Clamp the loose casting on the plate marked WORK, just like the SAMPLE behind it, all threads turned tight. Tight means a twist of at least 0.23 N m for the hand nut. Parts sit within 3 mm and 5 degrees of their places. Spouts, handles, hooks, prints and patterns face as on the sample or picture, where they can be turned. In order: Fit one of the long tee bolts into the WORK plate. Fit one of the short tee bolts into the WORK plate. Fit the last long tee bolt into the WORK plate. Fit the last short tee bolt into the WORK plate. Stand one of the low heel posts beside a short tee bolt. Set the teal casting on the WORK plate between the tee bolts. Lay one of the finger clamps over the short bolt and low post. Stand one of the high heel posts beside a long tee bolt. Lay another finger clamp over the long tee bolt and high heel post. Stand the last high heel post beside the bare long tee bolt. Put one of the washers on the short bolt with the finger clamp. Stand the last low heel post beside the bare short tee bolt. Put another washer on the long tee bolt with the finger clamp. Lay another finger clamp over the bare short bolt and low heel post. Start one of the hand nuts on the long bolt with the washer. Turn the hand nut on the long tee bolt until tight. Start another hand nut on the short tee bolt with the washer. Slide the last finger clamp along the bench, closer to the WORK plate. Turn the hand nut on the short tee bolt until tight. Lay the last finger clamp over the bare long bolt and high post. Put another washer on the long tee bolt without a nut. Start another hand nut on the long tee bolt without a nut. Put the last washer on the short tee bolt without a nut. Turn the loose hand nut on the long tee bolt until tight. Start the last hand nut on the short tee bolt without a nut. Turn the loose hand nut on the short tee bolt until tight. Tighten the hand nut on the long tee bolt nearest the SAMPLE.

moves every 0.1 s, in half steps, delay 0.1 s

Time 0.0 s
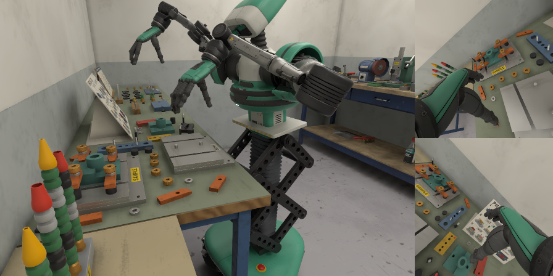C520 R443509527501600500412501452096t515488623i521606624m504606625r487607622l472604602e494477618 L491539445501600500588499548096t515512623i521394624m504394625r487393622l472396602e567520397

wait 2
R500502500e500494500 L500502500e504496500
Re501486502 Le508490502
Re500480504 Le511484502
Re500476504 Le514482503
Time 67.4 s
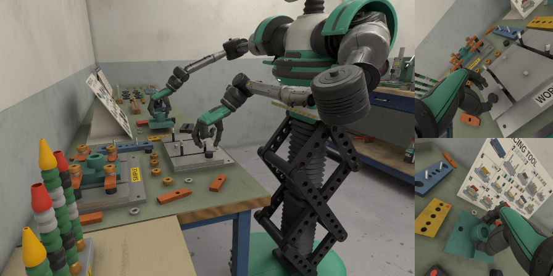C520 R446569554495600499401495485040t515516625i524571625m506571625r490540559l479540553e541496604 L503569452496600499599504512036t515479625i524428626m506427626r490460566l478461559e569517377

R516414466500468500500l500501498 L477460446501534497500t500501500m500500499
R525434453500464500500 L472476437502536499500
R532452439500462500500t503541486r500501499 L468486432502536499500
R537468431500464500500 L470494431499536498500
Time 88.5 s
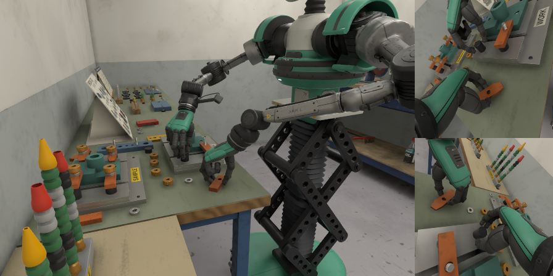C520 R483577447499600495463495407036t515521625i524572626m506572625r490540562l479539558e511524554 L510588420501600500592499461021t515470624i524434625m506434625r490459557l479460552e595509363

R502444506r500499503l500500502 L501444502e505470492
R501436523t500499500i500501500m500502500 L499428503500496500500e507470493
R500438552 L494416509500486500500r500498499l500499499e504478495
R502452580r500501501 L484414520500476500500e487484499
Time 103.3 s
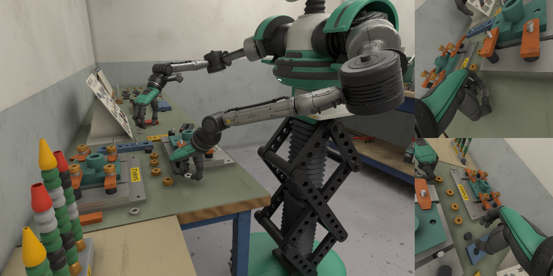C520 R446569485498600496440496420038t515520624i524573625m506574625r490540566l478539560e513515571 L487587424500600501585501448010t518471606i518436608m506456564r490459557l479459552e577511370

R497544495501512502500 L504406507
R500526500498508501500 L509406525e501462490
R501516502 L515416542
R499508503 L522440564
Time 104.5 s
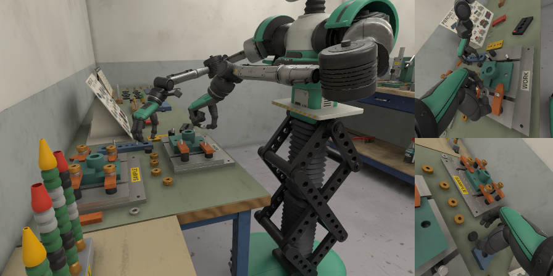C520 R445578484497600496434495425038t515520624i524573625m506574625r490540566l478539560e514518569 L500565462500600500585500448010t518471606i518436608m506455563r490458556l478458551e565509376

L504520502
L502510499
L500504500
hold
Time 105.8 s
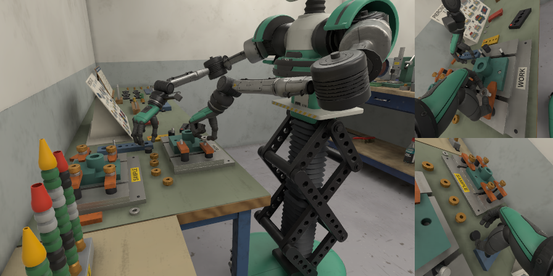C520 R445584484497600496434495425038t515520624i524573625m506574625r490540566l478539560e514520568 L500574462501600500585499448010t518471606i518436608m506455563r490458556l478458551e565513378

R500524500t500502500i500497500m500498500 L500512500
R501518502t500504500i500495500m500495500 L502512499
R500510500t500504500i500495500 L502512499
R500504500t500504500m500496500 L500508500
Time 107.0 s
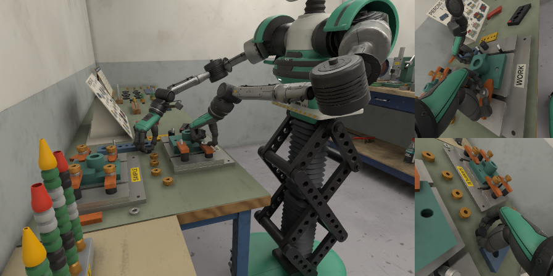C520 R445589484497600497434495425022t515528624i524565625m506565625r490540561l479539555e514522567 L500579462501600500585499448015t518474606i518433607m506455563r490458556l478458551e566515379

Rr500501497l500500498 Li499495500r500501506l500501504
Rl500501498 Li500497500m500500506r500501504l501503504
R500494500 L500494500i500498500m500500506r500500503l501502504
R500480500 L500478500r500500502l501501504
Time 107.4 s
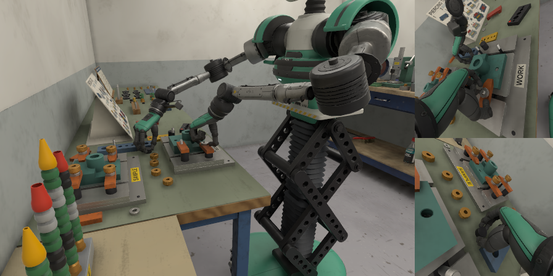C520 R445589484497600497434495425022t515528624i524565625m506565624r490541558l479540552e514522567 L500579462501600500585499448021t517478606i517427607m506456570r490460562l478461556e566515378

R500458500m500498500r499501499l500501499e493478512 L499458498i500501500r500500502
R500436500 L498438494i500502500m500500501r500500502
R506420506500498500500 L489432479500496500500t500501500i500501500r500500502l500500501e502460484
R518406510500494500500t502508498m500497499r500501499l500501499 L472438449500490500500r500500502
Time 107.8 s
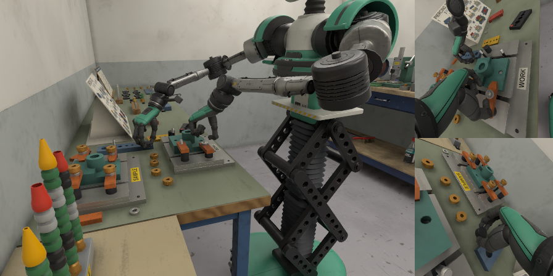C520 R445579484497600496434495425022t515528624i524565625m506565625r490542557l479541552e513517570 L499568461501600500586500448020t517478606i517428607m506456574r490460564l479461559e566509376

R535408520502494499500t502509498i499494499 L458454425500484500500
R559428533502492499500t502510497i499494498r500501499 L450476411500480500500
R580454546499492498500t501511498i499492498m500495499 L448492408500478500500
R590480554499492498500 L446498406500478500500
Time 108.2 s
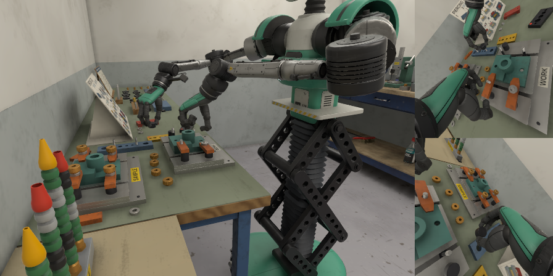C520 R452562488496600497438495422021t516528624i524565626m506565625r490542556l478542551e516511578 L491561447501600500591500457021t517478606i517428607m506456574r490460566l479461560e569505373

R593496556501492497500 L448498408500478500500
R596502557501492497500 L446498406500478500500
R594514554499490498500 L446498406498478501500e499490498
R587532551499490498500 L446500406498478501500e494490502
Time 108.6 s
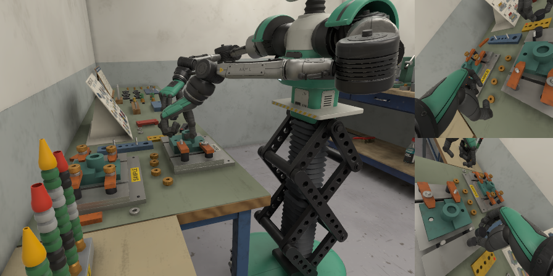C520 R472560500497600496442495418021t516528625i524564626m506564625r490543556l478542551e529505595 L479560427501600501596499473021t517478606i517428607m506456574r490460566l479461560e572504371

R568548539501492497500 L448500408498478501500
R535554520501494497500 L446500406500478500500
R510548505 L445504407500478500500
R500532500 L446512409498478501500
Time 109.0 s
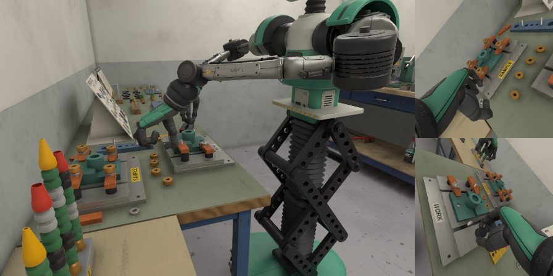C520 R486568508497600496447495415021t516528625i524564626m506564625r490543556l478542551e539500602 L468560406501600501599499489021t517478606i517428607m506456574r490460566l479461560e570503372

R500518500500498500500 L452532419498478501500
R501508502 L464560437498478501500
L479576461498482501500
L492568484498486501500e488524518
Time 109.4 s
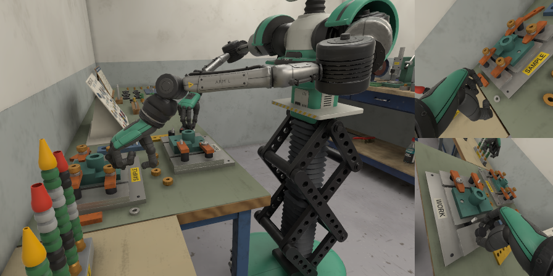C520 R486573508498600496448495415021t516528625i524564626m506564625r490543556l478542551e538502602 L457568389501600501600499506021t517478606i517428607m506456574r490460566l479461560e564506377

L498552497498490501500e493516512
L500532500498494501500e497510507
L501518502e499504503
L501508502
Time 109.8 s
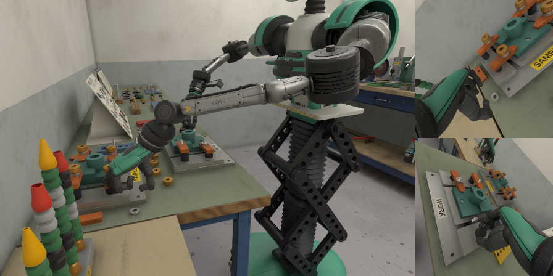C520 R486574508498600496448495415021t516528625i524564626m506564625r490543556l478542551e538502602 L456579386501600500599499514021t517478606i517428607m506456574r490460566l479461560e562510380

hold
hold
hold
L501524502501498502500
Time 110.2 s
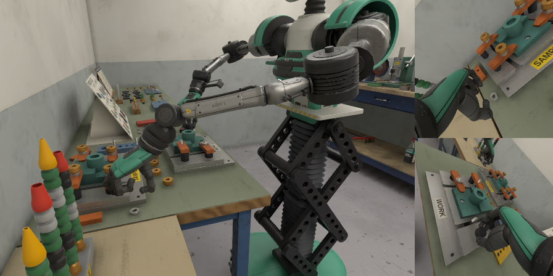C520 R486573508498600496448495415021t516528625i524564626m506564625r490543556l478542551e538502602 L456580386501600500599499514021t517478606i517428607m506456574r490460566l479461560e562510380

R500500500 L501548502
R500508500 L501552502
R500514500 L500542500
R500520500 L500534500
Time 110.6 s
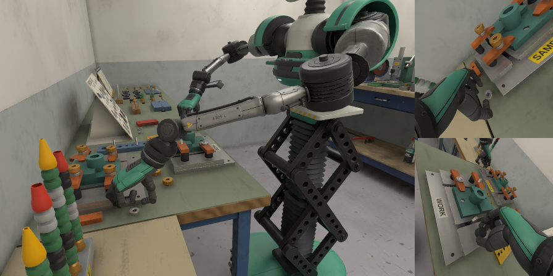C520 R486575508498600496448495415021t516528625i524564626m506564625r490543556l478542551e538502602 L456590387500600500599500515021t517478606i517428607m506456574r490460566l479461560e561515383

R501524502 L500524500
R503522501 L500516500
R500516500 L501510502
R500510500 L502506499
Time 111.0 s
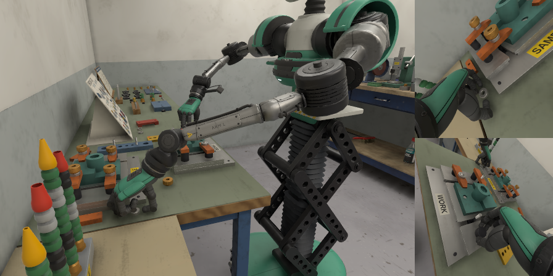C520 R486580509498600496448495415021t516528625i524564626m506564625r490543556l478542551e537504601 L456594387500600500599500515021t517479606i517428607m506456574r490460566l479461560e560517384

R500506500t501509498i499495499m500497499 L502506499t500497500i500502501
R500504500t500503500i500498500m500499500 Lt500495500i500504501
Rt500499500i500501500m500501500
Rt500499500m500501500 Lt501497500i501504500
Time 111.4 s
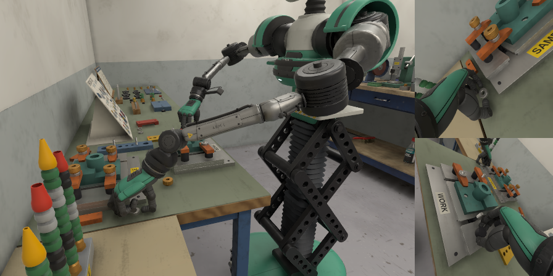C520 R486581508497600496448495415023t516527625i524565626m506565625r490543556l478542551e537504601 L456594387500600500599500515016t516475606i517431607m506456574r490460566l479461560e560517385

R500502500t500498500i500502500m500502500 Li501504501
Rt500498500i500502500m500503500 Lt501498501i501504501
Rt500495500i500506500m500506500r500499501l500499501 Lt501498501i500504501
R499500498t500495500r500497503 Lt501497501i500504501
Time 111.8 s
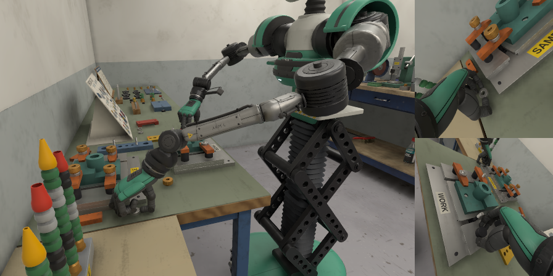C520 R486581509498600496448495415029t515524625i524568626m506568625r490542556l478542551e537505601 L456594387500600500599500515012t517473606i518435607m506456574r490460566l479461560e560517385

Rr500498506l501498505 Lt500500499i500501500
Rl501499504 Lt500498499i500502499m500500498r500499498l500500498
Rr500500503l501498504 Lt500495498i500505498m500500497r500500497l501500497
Rr500500502l501498503 Lm500500497r500500497
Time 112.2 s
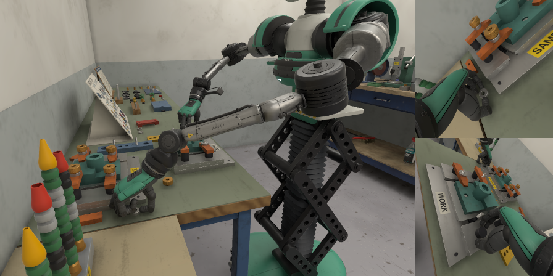C520 R486581508498600496448495415035t516521625i524572626m506572625r490540562l479539556e537505601 L456594387500600500599500515011t517472606i518436607m506456572r490460564l479461558e560517385

Rt499499500r500500502l500499503 Lt501494498i501506498m500500497r500500497l501499497
Rt499499500r500500502l500500502 Lm500500497r500500497
Rt499499499r500500502 Lm500500497r500500497l500500498
R500498500r500500502l500501501 L502502499t500495498m500500497r500500497l500500498
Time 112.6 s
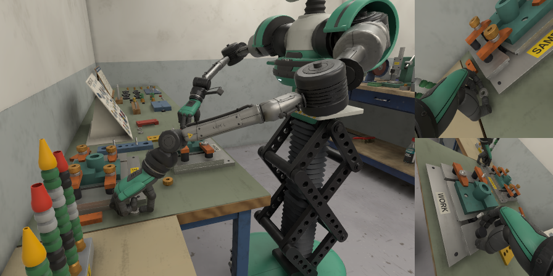C520 R486581508498600496448495415036t515521625i524572626m506572625r490540564l479538558e537505601 L456594387500600500599500515010t518471606i518436607m506456568r490460561l479460555e560517385

R500484500t500501500 L500486500
R500468500 L500464500501500502500i501507498m500500497r500499497l500499498
R500448500 L500438500
R500436504500502500500t500499500i500501500m500502500 L501422502m500500497l500499498e510462475
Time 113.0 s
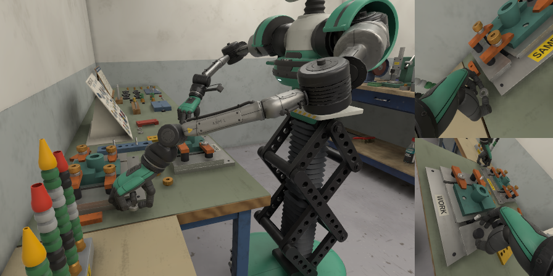C520 R486575508498600496448495415035t515522624i524572626m506572625r490540566l478539559e538502602 L456588387499600501599501515010t518471606i518436608m506456565r490459557l479460552e562514381

R498436518499514498500 L500404504500504500500
R492444532499524498500 L504400514499510498500m500499498r500499499l500499499
R489458543502532499500 L511408538499512498500
R488474551502536499500 L515424564502512499500
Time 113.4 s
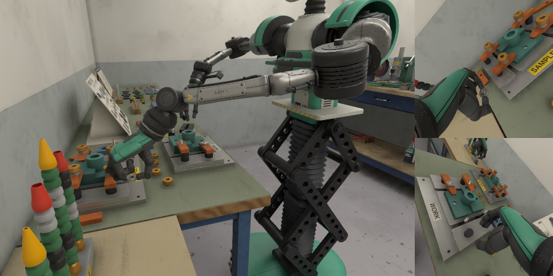C520 R484563515497600496435496424038t515520624i524573626m506574626r490540566l478539559e544495605 L457567391499600500600501509010t518471606i518436608m506455563r490458556l478458551e564506376

R488486555502536499500 L519454585502514499500i501507497r499498499
R486492556502536499500 L524478599500514500500e497488499
R485496557502536499500 L525492605500512500500
R485500557501536497500 L524498604502512499500
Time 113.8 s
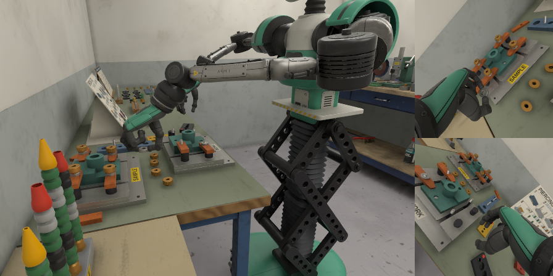C520 R481560527497600498417497444038t515520624i524573626m506574626r490540566l478539559e550489608 L462560411499600500600501500010t518471606i518436608m506455562r490457556l478458551e564503376

R485500557501536497500 L524502604502514499500
R485500557502536499500 L525500605500514500500
R486500556500534500500e522492505 L525498605500512500500e474500522
R488500558500534500500 L525500605501512497500
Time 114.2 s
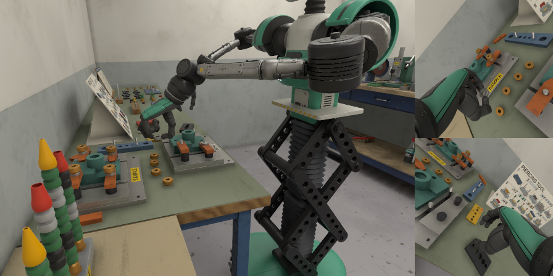C520 R478561539498600499405498468038t515520624i524573626m506574626r490540566l478539559e555485609 L467561434499600501599501490010t518471606i518436608m506455562r490457556l478458551e560504379

R486498559502536499500 L524498604501514497500
R485500557502536499500 L524500604500514500500
R485500557502536499500 L524500604500512500500
R485500557501536497500 L524500604500512500500e466504543
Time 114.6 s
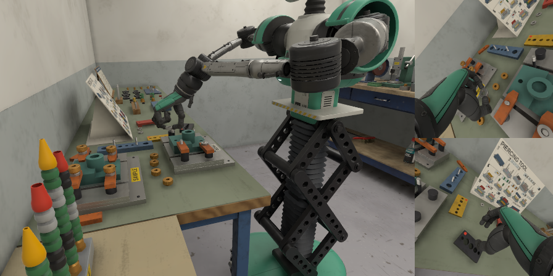C520 R475561552499600500400499495038t515520624i524573626m506574626r490540566l478539559e558483610 L473561456500600501598500480010t518471606i518436608m506455562r490457556l478458551e553506387

R486500556501536497500 L525498605500514500500e465500546
R486500556500536500500 L525498605500514500500e466502551
R485500557500536500500 L524500604500512500500e466506555
R485498555502534499500 L524498604500512500500e468506561
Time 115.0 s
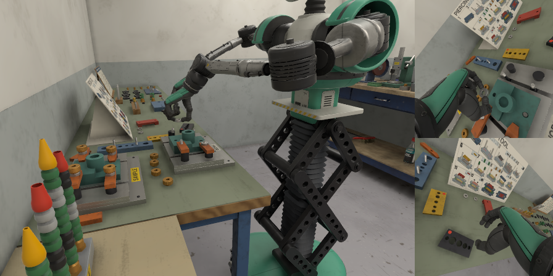C520 R472561565500600500403500523038t515520624i524573626m506574626r490540566l478539559e559483610 L478560479500600500596500471010t518471606i518436608m506455562r490457556l478458551e545507398

R489498545502528499500 L526498602500512500500e470506564
R492498532500520500500 L526500602501512502500e474504567
R495500522500510500500 L525500605503514501500
R499500513500504500500 L524498599502512499500t499496498
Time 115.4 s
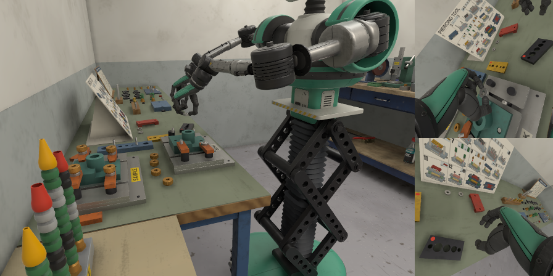C520 R470560572500600500407500537038t515520624i524573626m506574626r490540566l478539559e559483610 L483560502500600501592500461010t518471606i518436608m506455562r490457556l478458551e540508413

R500500507 L520498580500510500500
L515498557
R498498501 L508500535501504502500
L505500518
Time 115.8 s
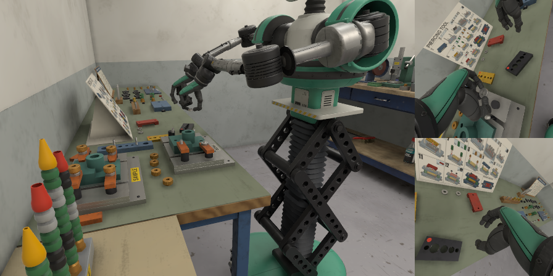C520 R469561574500600500408500538038t515520624i524573626m506574626r490540566l478539559e559483610 L487560516500600500590500457010t517471606i518436608m506455562r490457556l478458551e537509424

L503500508
hold
L500498500
L500498500
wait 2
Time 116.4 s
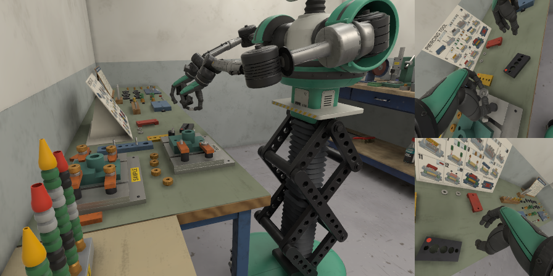C520 R469561574500600500408500538038t515520624i524573626m506574626r490540566l478539559e559483610 L487560517500600501590501456010t517471606i518436608m506455562r490457556l478458551e537509424

B500500502
B500497510
B501493525
L498500501499500498500 B502489541
B503486554
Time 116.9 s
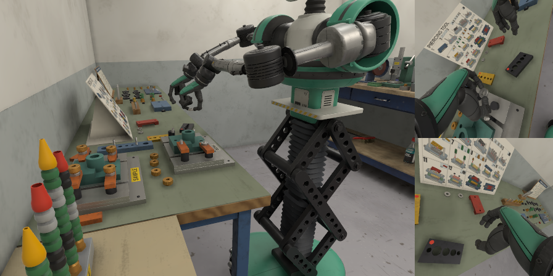C520 R465560569500600500406500533038t515520624i524573626m506574626r490540566l478539559e549483610 L485560513500600501592501461010t517471606i518436608m506455562r490457556l478458551e541509423

B504483563
Li501508496 B504481567
B504482566
B503484561
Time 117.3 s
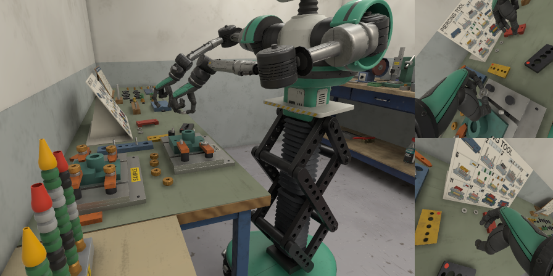C520 R447561549500600500401500515038t515520624i524573626m506574626r490540566l478539559e522483605 L478560498500600500598500479010t517471606i518436608m506455562r490457556l478458551e550509420

B502486552
R503498498 B502489540
B501494524
B500498511
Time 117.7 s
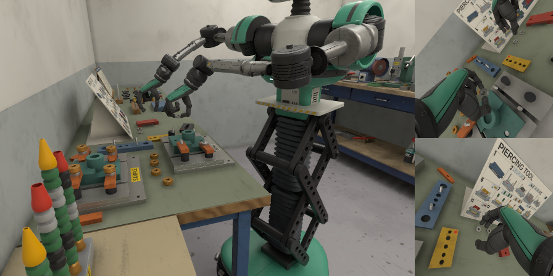C520 R438561533500600500400500501038t515520624i524573626m506574626r490540566l478539559e507483600 L475560487500600501600500493010t517471606i518436608m506455562r490457556l478458551e556509419

B499497513
R504496500500500500500 B498492527
B497487544
B497484557
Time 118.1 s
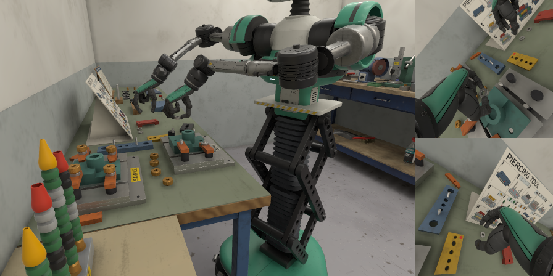C520 R435560524500600500400500494038t515520624i524573626m506574626r490540566l478539559e497483595 L476560480500600501600500500010t517471606i518436608m506455562r490457556l478458551e562509420

B497482564
B497481567
B497482566
B497484559
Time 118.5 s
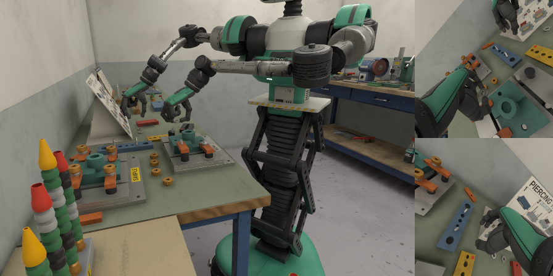C520 R428561501501600500403501475038t515520624i524573626m506574626r490540566l478539559e475483582 L476560466500600501598500519010t517471606i518436608m506455562r490457556l478458551e574509423

B497487548
B498491533
B499496517
hold
